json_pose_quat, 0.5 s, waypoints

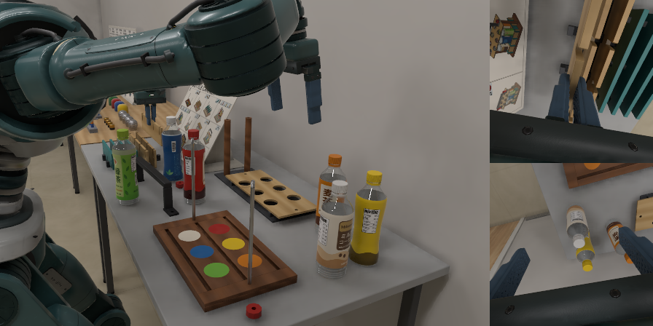R 446 -261 1113, 18 -1 -98, 0 100 -1, 110. L 422 656 884, 0 1 -100, -100 0 0, 7. Base. Camera 39 -856 1262, 44 84 -33, 89 -46 2
{"right": {"position": [0.446, -0.261, 1.113], "rotation": [0.090, 0.001, 0.996, -0.006], "gripper": 0.110}, "left": {"position": [0.422, 0.656, 0.884], "rotation": [0.002, -0.709, 0.705, 0.003], "gripper": 0.007}, "base": [0.000, 0.000, 0.000]}

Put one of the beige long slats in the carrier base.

{"left": {"position": [0.433, 0.631, 0.945], "rotation": [0.001, -0.708, 0.706, 0.003], "gripper": 0.000}}
